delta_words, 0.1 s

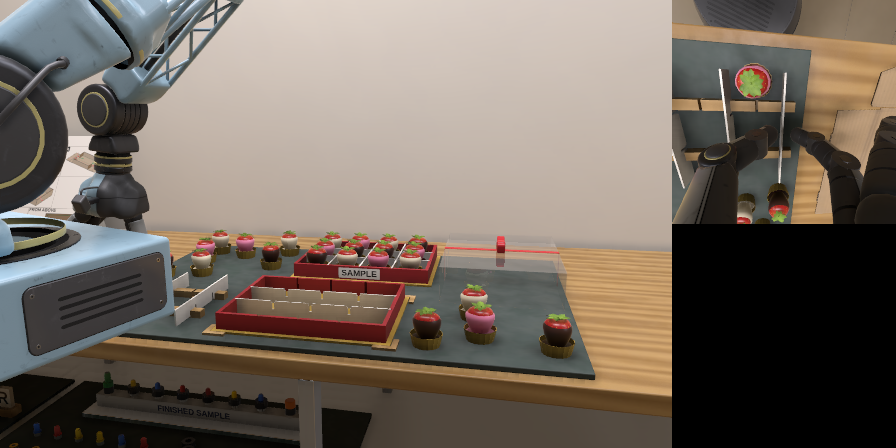R -389 288 986, -10 99 2, -97 -10 24, 16, tips 0 -20 176, 30 123 159, 0 19 178, -30 124 157. Camera 353, 0 21 98, 100 2 0

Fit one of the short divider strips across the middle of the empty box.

R down 17 away 1 open 1t500500500i500502498m500501500r500500500
